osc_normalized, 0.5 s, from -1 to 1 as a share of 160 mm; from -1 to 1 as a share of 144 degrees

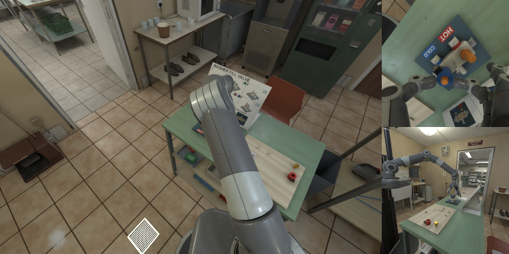R 693 194 98, 0 2 -100, 96 29 0, 31, tips 0 -29 158, 30 95 176, 0 25 160, -30 95 176. Base. Camera 14 176 878, 61 16 -78, 25 -97 0

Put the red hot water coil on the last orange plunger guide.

[-0.189, -0.416, 0.089, -0.001, 0.001, 0.024, 0.38, 0.000, -0.027, 0.000, 0.000, 0.182, -0.111, 0.000, 0.042, 0.000, 0.000, 0.180, -0.117, 0.000, 0.000, 0.000]
